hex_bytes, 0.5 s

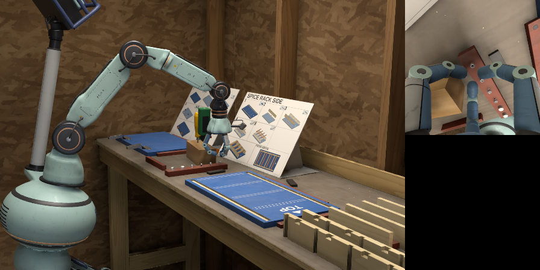R 67 495 2108, 1 100 0, -52 0 -85, 19, tips 0 -18 132, 15 9 133, -15 9 133. Base. Camera 548, 0 19 98, 100 0 0

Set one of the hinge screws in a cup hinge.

8107F39A8800800800DDB800800800800800800800800800800800800
